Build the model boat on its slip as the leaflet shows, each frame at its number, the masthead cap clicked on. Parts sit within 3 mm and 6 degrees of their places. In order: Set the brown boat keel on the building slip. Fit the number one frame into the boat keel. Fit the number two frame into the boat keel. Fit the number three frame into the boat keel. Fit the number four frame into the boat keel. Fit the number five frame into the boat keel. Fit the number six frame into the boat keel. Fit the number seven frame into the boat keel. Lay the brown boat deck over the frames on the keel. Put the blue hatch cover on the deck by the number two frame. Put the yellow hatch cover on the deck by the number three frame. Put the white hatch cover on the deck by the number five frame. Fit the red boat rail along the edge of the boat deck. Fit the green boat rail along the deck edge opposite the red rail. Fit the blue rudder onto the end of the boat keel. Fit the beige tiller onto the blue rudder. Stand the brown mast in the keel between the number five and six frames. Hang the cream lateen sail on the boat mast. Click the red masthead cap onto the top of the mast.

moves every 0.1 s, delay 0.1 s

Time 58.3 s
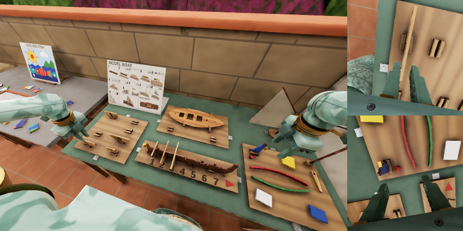C548 R599605301500600499473499404055e632540238 L391626327501600501530499595016e367538267 E517547

L499509499
L500502499500499501500
hold
L500499500500500500500
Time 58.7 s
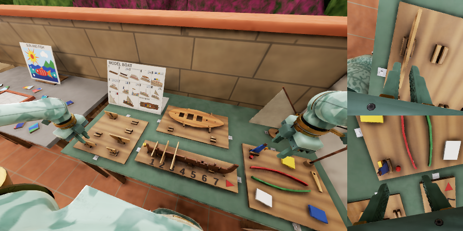C548 R599605301500600499473499404055e632540238 L391628327500600501528499596016e367538267 E517547

hold
hold
L500509500
L500518501
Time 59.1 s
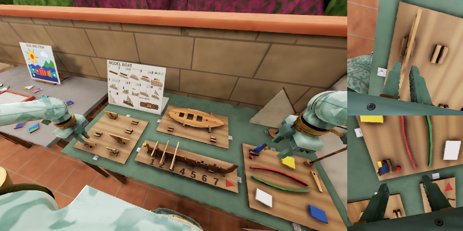C548 R599605301500600499473499404055e632540238 L391630327501600501528499596016e367539268 E517547

L500523500
L499523499
L500517499
L500510499
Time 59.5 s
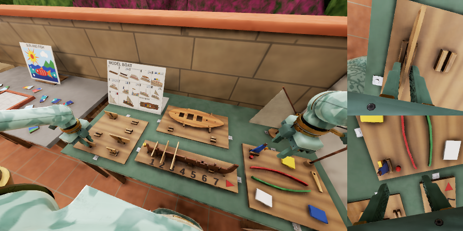C548 R599605301500600499473499404055e632540238 L391639327501600501528499596016e368542272 E517547

L500504500
hold
hold
L500499500500500500484
hold
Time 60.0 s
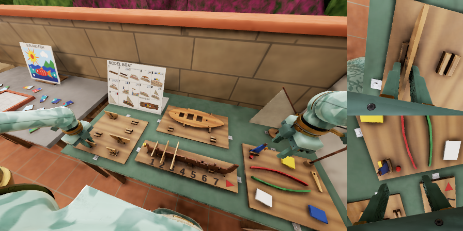C548 R599605301500600499473499404055e632540238 L391640327501600501528499596016e368542272 E517547

hold
hold
L500498500
L500488499
L500476499
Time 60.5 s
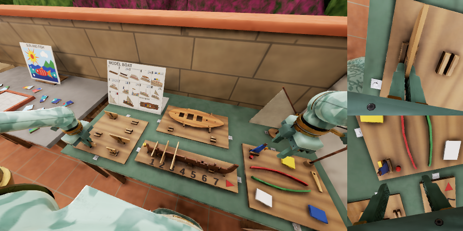C548 R599605301500600499473499404055e632540238 L391639327501600501528499596004e368541272 E517547

L500467499500502500500
L501463500500503500500e495492484
L506466500500506500500e497496488
L512471499500508500500e498499492
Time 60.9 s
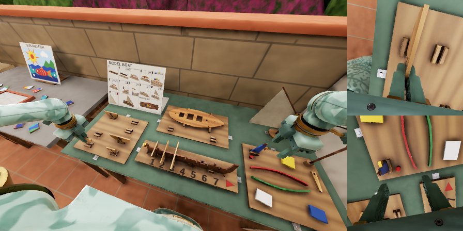C548 R599605301500600499473499404055e632540238 L391625327500600502531498595004e366538265 E517547

L520477499499511500500e500499499
L529481499499512500500
L540485498499514500500
L548488498500516500500
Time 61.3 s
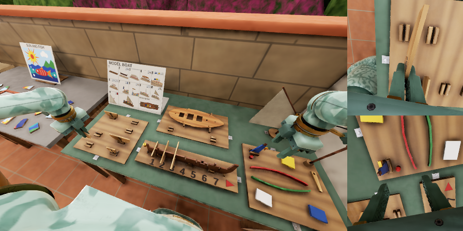C548 R599605301500600499473499404055e632540238 L399617327500600501544499590004e367538266 E517547

L552492498500518500500
L554495497500518499500
L555498497500518499500
L555499497500518500500
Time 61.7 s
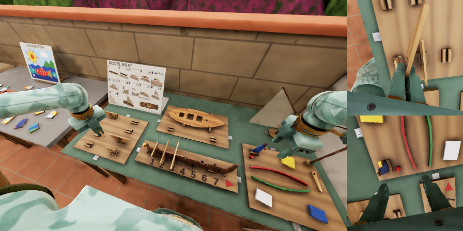C548 R599605301500600499473499404055e632540238 L423613326501600501567499574004e371543279 E517547

L555500497500518500500
L555499497500518499500e528513541
L555499495500518499500
L554499492500518500500
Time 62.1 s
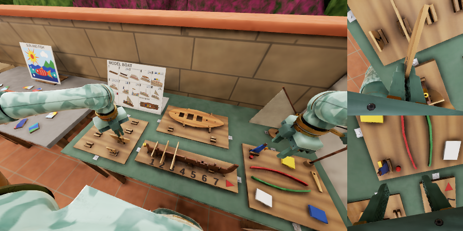C548 R599605301500600499473499404055e632540238 L444613324500600501582499557004e379548292 E517547

L554500488500518500500
L553500485500518499500
L552500482500518499500
L551500480500518500500
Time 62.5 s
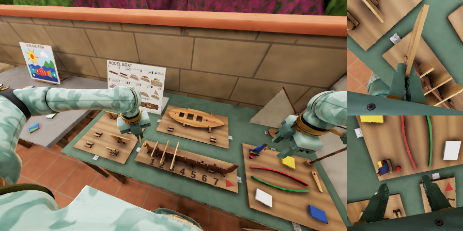C548 R599605301500600499473499404055e632539238 L469613319501600501596499530004e399554311 E517547

L550499478500518500500
L550499477500518499500
L549501476500518499500
L548502477500517499500
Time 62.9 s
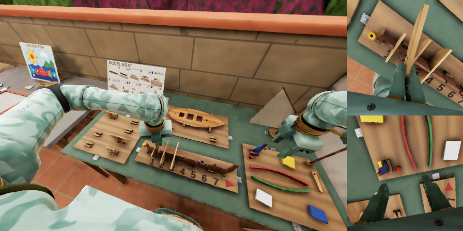C548 R599605301500600499473499404055e632539238 L488613311500600500600500507004e416556319 E517547

L544504479500516499500
L539507482500514499500
L531511486500512499500
L522513489500510500500
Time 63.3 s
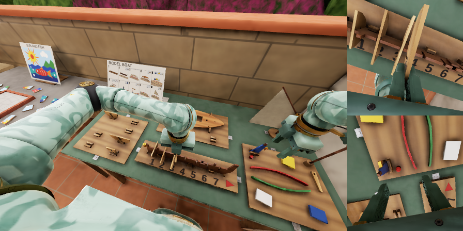C548 R599605301500600499473499404055e632539238 L508615301500600500598500481004e440560323 E517547

L512514494500507500500
L505513498500504499500
L500508499
hold
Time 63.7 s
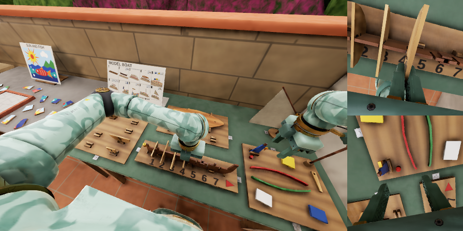C548 R599605301500600499473499404055e632540238 L513621299501600500596499472004e444565322 E517547

hold
hold
L500501500
L500503500
L500505500
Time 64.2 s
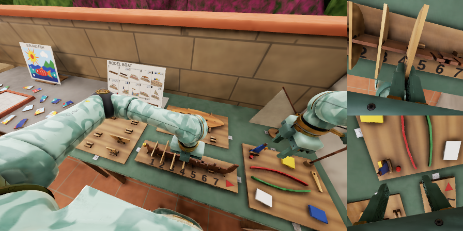C548 R599605301500600499473499404055e632540238 L513621299501600500596499472004e444565322 E517547

L500506500
L500506500499500500500
L500505500
L500505500500500500500
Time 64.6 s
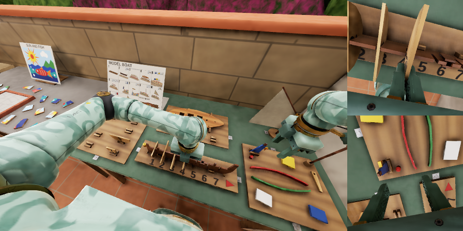C548 R599605301500600499473499404055e632540238 L513624299501600499596499472004e443567321 E517547

L500505499
L500505499
L500505500
L500506500
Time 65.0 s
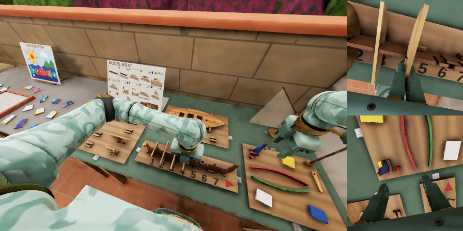C548 R599605301500600499473499404055e632540238 L513626299501600499596499472004e443569320 E517547

L500506500
L500505499
L499505499
L499506499
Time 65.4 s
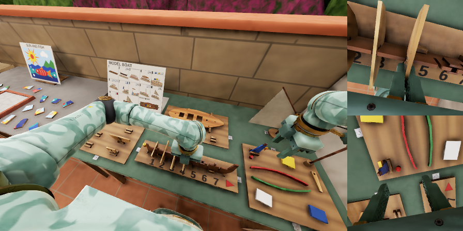C548 R599605301500600499473499404055e632539238 L513629299501600499596499472004e443570320 E517547

L500506500
L500505500
L500505500
L500505500
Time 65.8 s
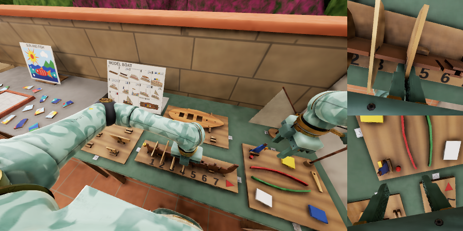C548 R599605301500600499473499404055e632540238 L513631299501600499596499472004e443572319 E517547

L500506500
L500506500
L499506500
L500505500
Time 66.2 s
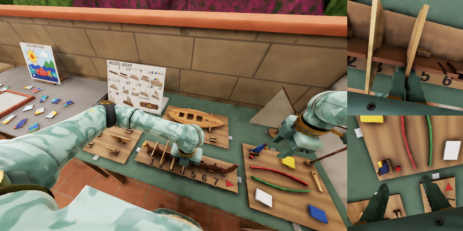C548 R599605301500600499473499404055e632540238 L513634299501600500596499472004e443574318 E517547

L500504500
L500503500
hold
hold
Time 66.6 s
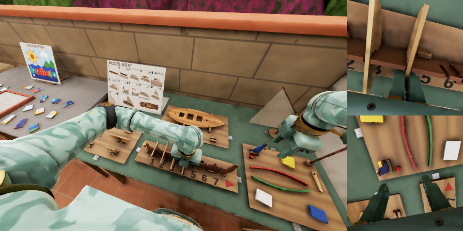C548 R599605301500600499473499404055e632540238 L513636299501600499596499472004e443575318 E517547

L500500500
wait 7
L500500500500500500512
hold
hold
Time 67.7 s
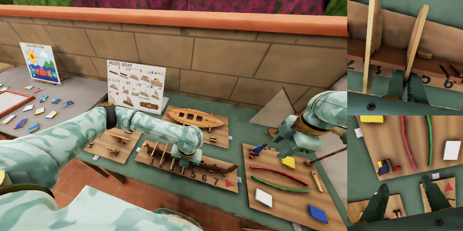C548 R599605301500600499473499404055e632540238 L513636299501600499596499472016e443575318 E517547

hold
L500496499
L500486499
L499476500500499500500
L498470500500495500500
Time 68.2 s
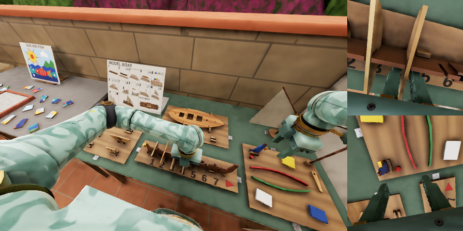C548 R599605301500600499473499404055e632540238 L514632299501600499596499472016e443571319 E517547

L495470501500491500500
L488474504500488500500
L481480508500486500500
L473486511499484501500
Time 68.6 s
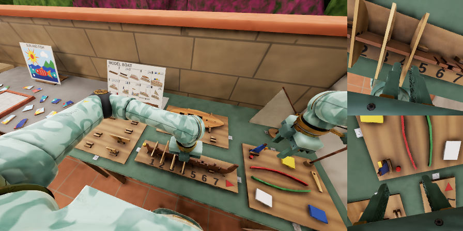C548 R599605301500600499473499404055e632540238 L511621300501600500599499483016e441564322 E517547

L467491513499483501500
L464496514500482500500
L462498515500481500500
L462500516500481501500
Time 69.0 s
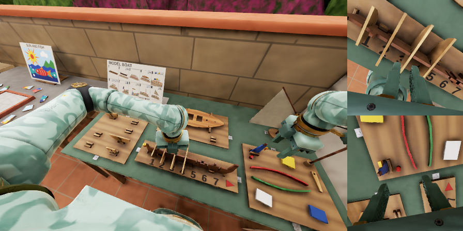C548 R599605301500600499473499404055e632540238 L498617305501600500600499508016e427559322 E517547

L462500516500481501500
L462500515500481501500
L462500515500481500500
L462500515500481500500
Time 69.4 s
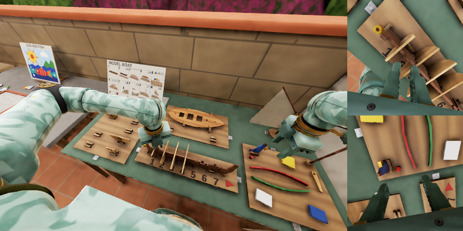C548 R599605301500600499473499404055e632540238 L480617313501600500592499539016e405555314 E517547

L462500515500481501500
L462499515500481501500
L463499515500481500500
L462500515500481500500
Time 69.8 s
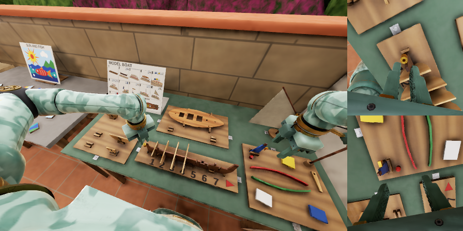C548 R599605301500600499473499404055e632540238 L466617319501600500580499560016e394553308 E517547

L462500516500481501500
L462500515500481501500
L463501515500481501500
L464505514501482500500
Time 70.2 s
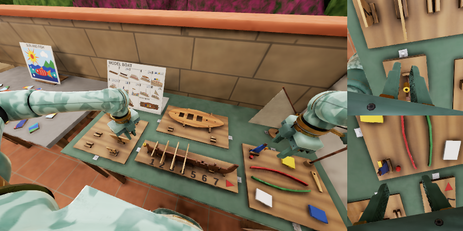C548 R599605301500600499473499404055e632540238 L450617326501600500560499580016e384549298 E517547

L468509513501483500500
L474514510500485501500
L482519507500487501500
L491520504500490500500
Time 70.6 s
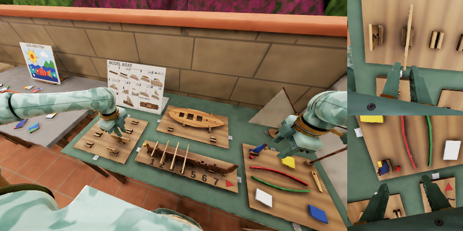C548 R599605301500600499473499404055e632540238 L436622331501600500536500593016e378549291 E517547

L496517501500493500500
L499509500
L500503499501499500500
hold
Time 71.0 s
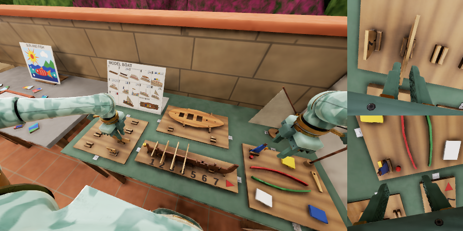C548 R599605301500600499473499404055e632540238 L434628332501600500528500596016e378550291 E517547

hold
L500508500
L500518500
L500523500
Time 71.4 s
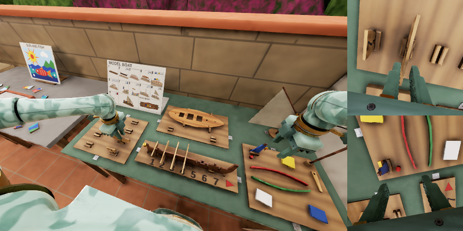C548 R599605301500600499473499404055e632540238 L434629332501600501528499596016e379550291 E517547

L500523499500500500500
L500517499
L500509500
L500503500
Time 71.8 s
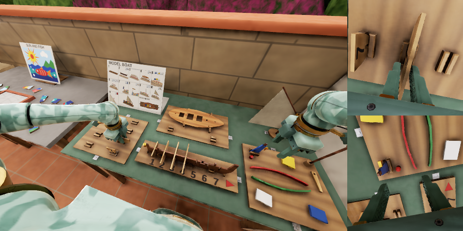C548 R599605301500600499473499404055e632540238 L434639332501600500528500596016e381554293 E517547

hold
hold
L500500500500500500484
hold
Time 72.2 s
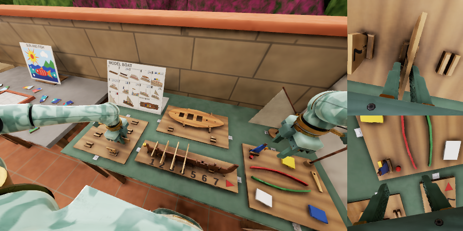C548 R599605301500600499473499404055e632540238 L434640332501600501528499596016e381554293 E517547

hold
hold
L500498499
L500488499
L500476500
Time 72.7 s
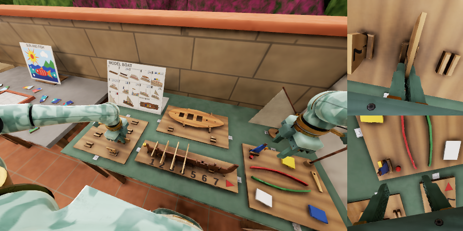C548 R599605301500600499473499404055e632540238 L434639332501600500528499596004e380553293 E517547

L500467500500501500500
L500465499500503500500
L503468498499507500500
L508472497499510500500
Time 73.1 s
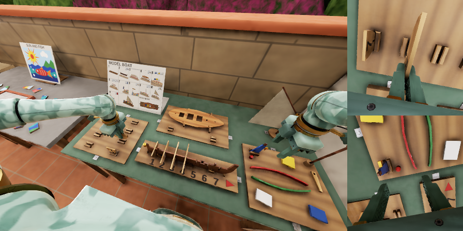C548 R599605301500600499473499404055e632540238 L434625332501600501531499595004e378549290 E517547

L515475494500513500500
L522479491500514500500
L530484488500515500500
L536488486500517500500
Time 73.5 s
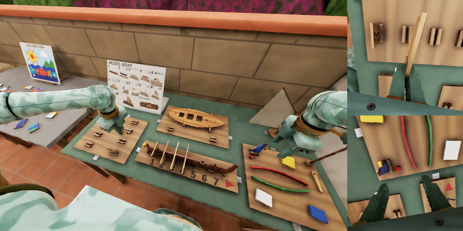C548 R599605301500600499473499404055e632540238 L442616329501600501548499588004e380548294 E517547

L540492484500518500500
L542495483499519500500
L543497483500519500500e530504529
L543499482500519500500
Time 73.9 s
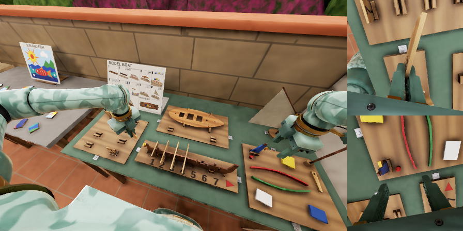C548 R599605301500600499473499404055e632540238 L459613322500600500570499572004e390551305 E517547

L543499482500519500500
L543499482500519499500
L543500483500519499500
L543500482499519500500
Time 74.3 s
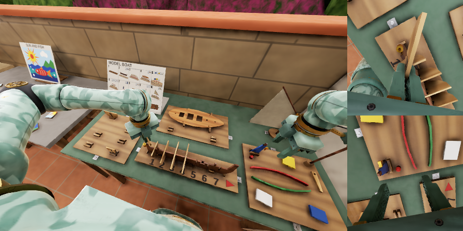C548 R599605301500600499473499404055e632539238 L477612315500600501587499549004e407553316 E517547

L542500482499519500500
L543499483500519499500
L543499483500519499500
L543500482500519499500
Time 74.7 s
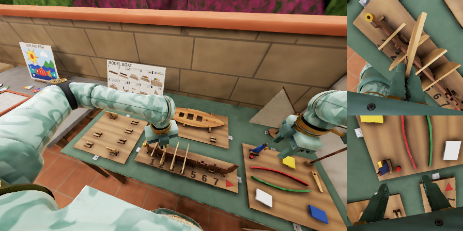C548 R599605301500600499473499404055e632539238 L495612307500600500597500523004e426555323 E517547

L543501482500519499500
L542502483500519499500
L540504484500519499500e544512497
L537507485500517499500e540514494
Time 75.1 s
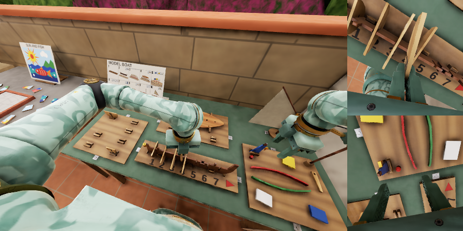C548 R599605301500600499473499404055e632539238 L513613300500600499600500495004e446558324 E517547

L530511487501515499500e531515492
L522513491501512499500
L512514495500508499500
L504513498500505499500
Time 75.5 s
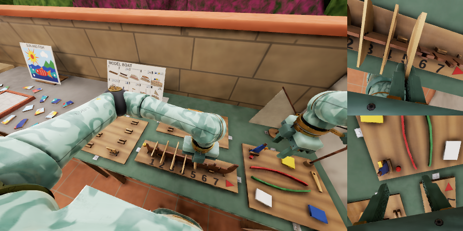C548 R599605301500600499473499404055e632540238 L525618295500600500597500475004e457564321 E517547

L501508499
L500503500
hold
hold
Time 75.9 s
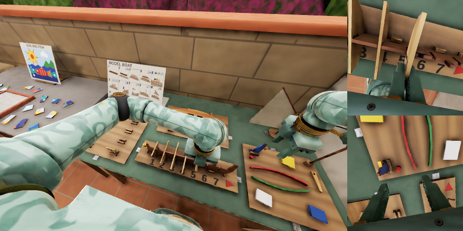C548 R599605301500600499473499404055e632540238 L525621295501600500596499472004e457566320 E517547

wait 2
L499502500
L499504500
L500506500499500501500
L500506500
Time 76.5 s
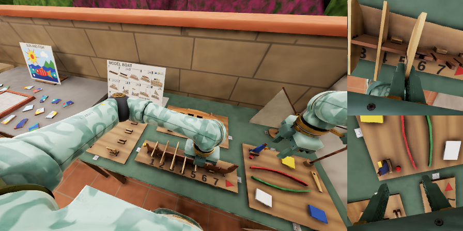C548 R599605301500600499473499404055e632540238 L525623295501600499596499472004e456567320 E517547

L500506499500500500500
L500505499
L499505499
L500505500
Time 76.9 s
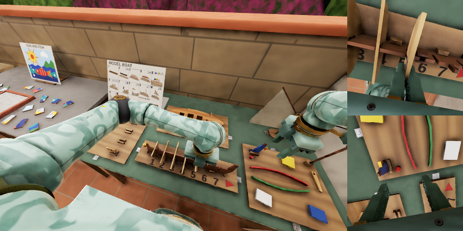C548 R599605301500600499473499404055e632540238 L525625295501600499596499472004e456569319 E517547

L500505500
L500505500
L499506499
L499506499
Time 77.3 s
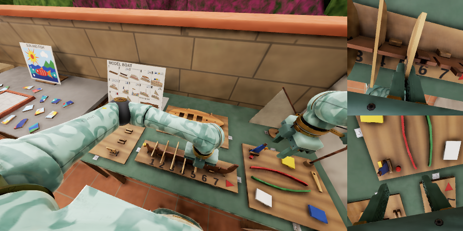C548 R599605301500600499473499404055e632540238 L525627295500600499596499472004e456570318 E517547

L500505500
L500505500
L500505499
L500506499
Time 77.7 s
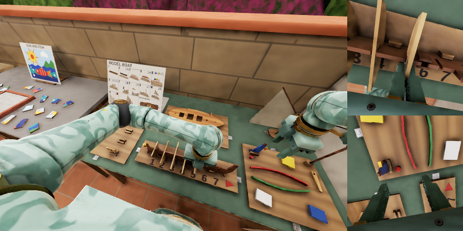C548 R599605301500600499473499404055e632540238 L525630295501600499596499472004e456572318 E517547

L500506500
L500505500
L500505500
L500505500
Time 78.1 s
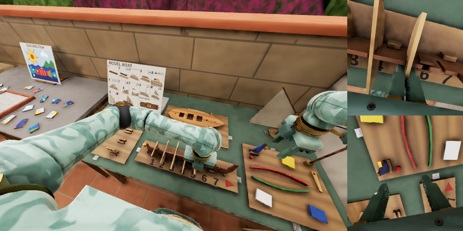C548 R599605301500600499473499404055e632540238 L525633295501600499596499472004e456574317 E517547

L499506500
L499506500
L500505500
L500504500
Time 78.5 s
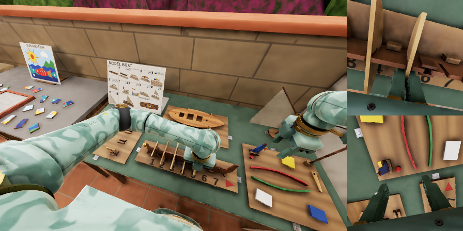C548 R599605301500600499473499404055e632540238 L525635295501600499596499472004e455575316 E517547

hold
hold
L500502500500500500512
hold
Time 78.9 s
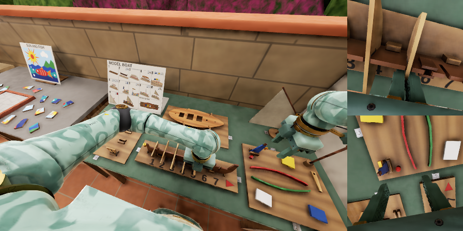C548 R599605301500600499473499404055e632540238 L525636296501600500596499472016e455576316 E517547

L500499499
L499487499
L499476500
L498470502500498500500e500482509
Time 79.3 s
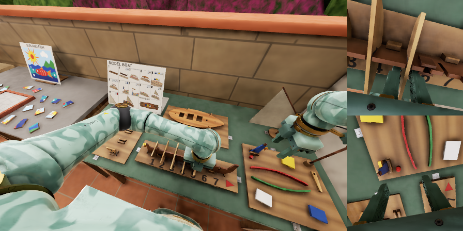C548 R599605301500600499473499404055e632540238 L525631295501600500596499472016e456573317 E517547

L494470504500495500500e496482509
L483476511500491500500
L472483518500488500500
L462490525499486501500
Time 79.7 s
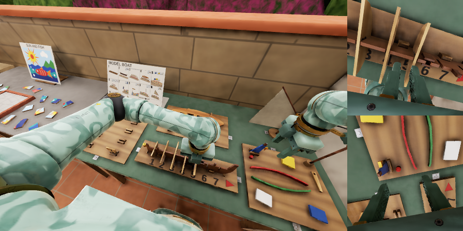C548 R599605301500600499473499404055e632539238 L519621300501600500599499484016e448565321 E517547

L457496529499485501500
L455499530500484500500
L454500530500483500500
L453500531500483501500
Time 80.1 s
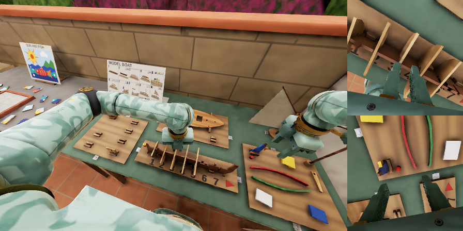C548 R599605301500600499473499404055e632539238 L500620313502600500600498507016e427562321 E517547

L454500531500484501500
L455500531500484501500
L455500530500483500500
L454500530500483500500
